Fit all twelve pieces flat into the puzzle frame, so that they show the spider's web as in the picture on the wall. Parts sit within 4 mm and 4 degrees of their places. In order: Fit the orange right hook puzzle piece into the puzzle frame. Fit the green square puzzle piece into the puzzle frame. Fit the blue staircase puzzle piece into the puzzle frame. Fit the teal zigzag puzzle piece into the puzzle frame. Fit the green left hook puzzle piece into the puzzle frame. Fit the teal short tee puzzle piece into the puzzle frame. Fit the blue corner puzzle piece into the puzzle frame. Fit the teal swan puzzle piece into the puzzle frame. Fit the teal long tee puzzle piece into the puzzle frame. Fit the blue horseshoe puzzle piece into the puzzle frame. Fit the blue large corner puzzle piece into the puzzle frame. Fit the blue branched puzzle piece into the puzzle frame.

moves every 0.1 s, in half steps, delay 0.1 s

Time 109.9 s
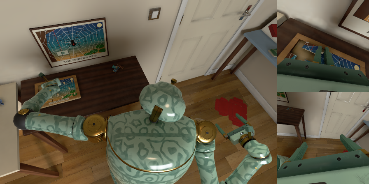C559 R642696338481543588584461538110e608711246 L366750417457565562582500557011e393678320

L502504501
hold
L500500500
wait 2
L500500500500500500510
hold
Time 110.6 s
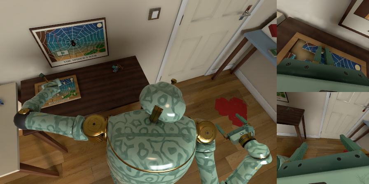C559 R642696338481543588584461538110e608711246 L366751417457565562582500557011e393679320

hold
hold
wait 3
L500484500
L505468503500502500500
L525452510500506500500
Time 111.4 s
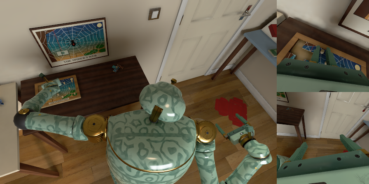C559 R642696338481543588584461538110e608711246 L366749417457565562582500557021e393678320

L549444521500512500500
L577456534500520502500
L595476542502524501511
L604488546502526500500
L606496544500526500500
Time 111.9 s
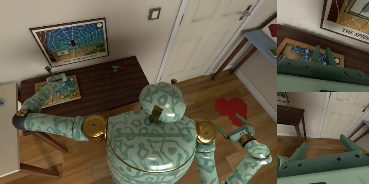C559 R642696337481543588584461537110e608711246 L383738424465564568589501545025e393677320

L608498545502528501500e508494548
L606498546502528500500e512492555
L608498545502528500500e515494558
L606500546502526500500e517496558
L606500546502526500500
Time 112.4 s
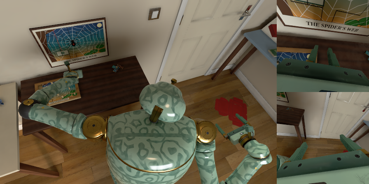C559 R642696338481543588584461538110e608710246 L411738436483563576598501521032e396676333

L606498544502528500500
L606500544502528500500
L606500544502526500500
L608498543502526500500
L608498543502528500500
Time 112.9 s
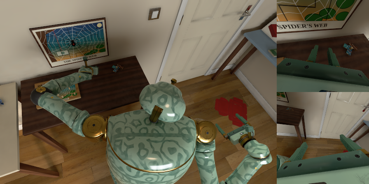C559 R642696338481543588584461537110e608710246 L441738449503562578600501496032e403676350

L606498544502528500500
L606500544502526500500e556490568
L597508540502524500500e556494560
L587516536502522500500e554506552
L564530525500516500500e545520538
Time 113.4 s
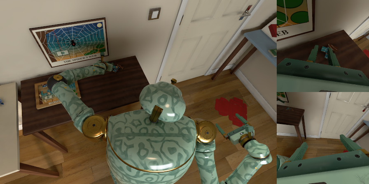C559 R642696338481543588584461537110e608710246 L470739461523561576596501471032e417675368

L541540516500512500500e533530527
L518534508e517528512
L504526501e507522504
L500514498
hold
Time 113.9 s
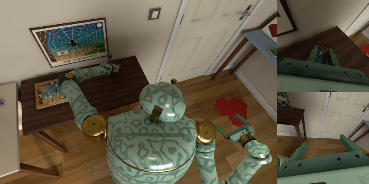C559 R642696338481543588584461538110e608711246 L480748466529561574593501462032e425681374

hold
hold
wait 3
L500508500
L500516500500502500500
L500520500
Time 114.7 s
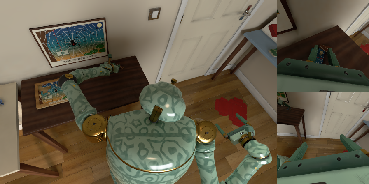C559 R642696338481543588584461538110e608711246 L480749465529561574593501463032e425682374

L498522500
L500518500
L500508500
L500504500
hold
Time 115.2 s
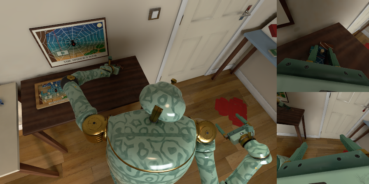C559 R642696338481543588584461538110e608711246 L480754466530561573592501462032e426685374

hold
L500500498500502500468
hold
hold
hold
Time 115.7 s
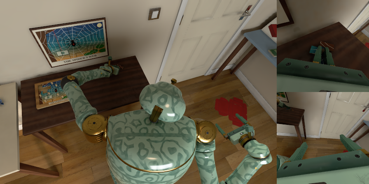C559 R642696338481543588584461538110e608711246 L480754466531561573592501461011e426686374

L500498500
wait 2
L500484498
L497464497500498500500
L481442490500490500500
L462432481500480500500
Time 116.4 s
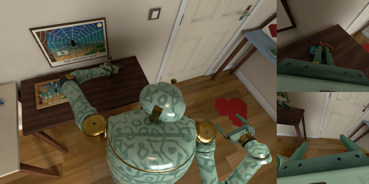C559 R642696338481543588584461538110e608711246 L479749465529561574593501463011e425683374

L436442468500464500500
L414460460500452500500
L402480454500448500500
L400492453500444500500
L400498453500444500500
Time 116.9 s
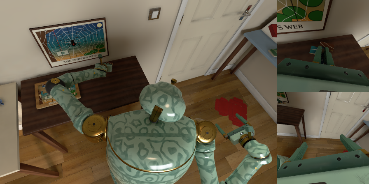C559 R642696338481543588584461538110e608711246 L458738455500561580600500500011e413678363

L399500451500444500500
L397502452500442500500e482500476
L399502451500442500500e487498483
L401500451499444502500
L401500449499444502500
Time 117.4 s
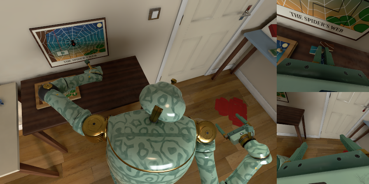C559 R642696338481543588584461538110e608711246 L431737442460560569587500550011e407679355

L399502449500444500500
L399502451500444500500
L401500451499444502500
L401500449499444502500e497496495
L398500447500442500500
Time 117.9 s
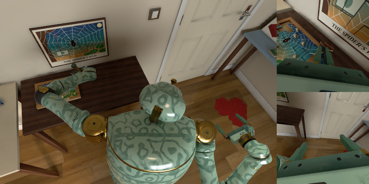C559 R642696338481543588584461538110e608711246 L404738429431560541551501586011e404680351

L398498447500442500500
L402500448498444500500
L402500448498444500500
L402500448500444500500
L405502450500446502500
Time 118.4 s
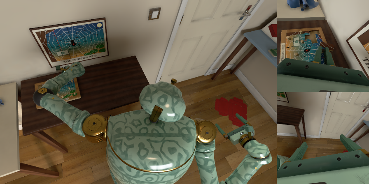C559 R642696338481543588584461538110e608711246 L377738415420561500501501600011e403680349

L412508452499450502500
L423516457500456500500
L443528469500466500500e518512522
L464536480500480502500e517514527
L481532490500490502500e514516513
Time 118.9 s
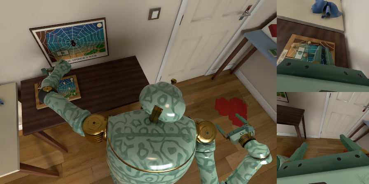C559 R642696337481543588584461537110e608711246 L358742404426560469462501592011e406683353

L493524496e508514508
L500512498
hold
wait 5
L500500500
L500504500500500498500
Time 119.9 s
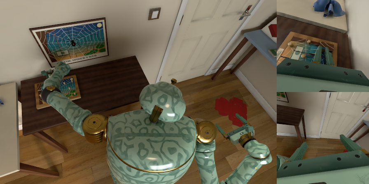C559 R642696338481543588584461538110e608710246 L356747403427560467460501591011e408685356

L500506500
L500508500
L500508500
L500508500
L500508498
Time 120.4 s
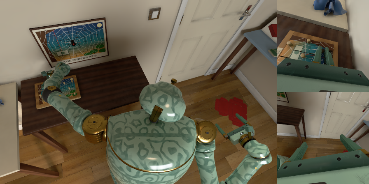C559 R642696338481543588584461538110e608710246 L356749403427560467460501591011e408686357

L500506498
L500504500
hold
hold
L500500500502500500510
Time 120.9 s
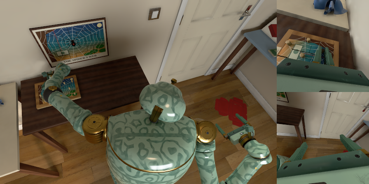C559 R642696338481543588584461538110e608710246 L356750403427560467460501591011e409687357

hold
hold
hold
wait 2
L500488500
L500472498
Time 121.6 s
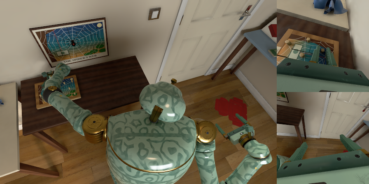C559 R642696338481543588584461538110e608710246 L356750403427560467460501591021e409687357

L502450493500502500500
L506432484500504500500
L511422470500510500500
L514418457500514500539
L519420444501516498500
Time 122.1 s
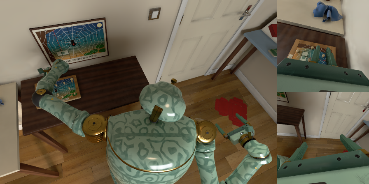C559 R642696338481543588584461538110e608710246 L358734399425561472465500594021e402680347

L522426439501520498500
L524430432500522498500
L525436428498522499500
L527440425498522499500
L529444425500524498500
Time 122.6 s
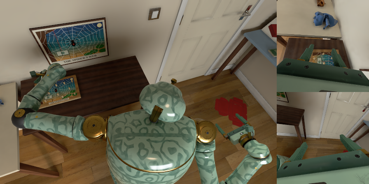C559 R642696338481543588584461537110e608710246 L365715381423563489485500599060e393675320

L526450432500522498500e501514407
L523454436500520498500e508520418
L518462448498516499500e511520435
L514472457498512499500
L509482471500508498500
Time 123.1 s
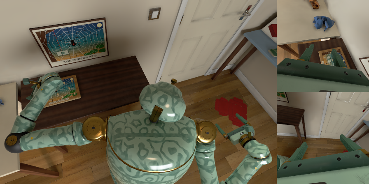C559 R642696337481543588584461537110e608710246 L371702365423564504505500600060e394679296

L507490480500506500500
hold
hold
hold
hold
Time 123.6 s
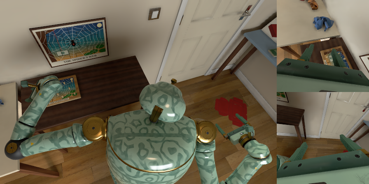C559 R642696338481543588584461538110e608710246 L372700361423564507508500600060e396680290

hold
hold
hold
hold
hold
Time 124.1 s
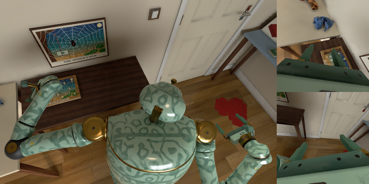C559 R642696338481543588584461538110e608710246 L372701361423564506508500600060e396680290

hold
hold
hold
hold
hold
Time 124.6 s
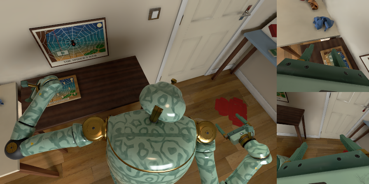C559 R642696338481543588584461538110e608710246 L372701361423564506508500600060e396680290

done
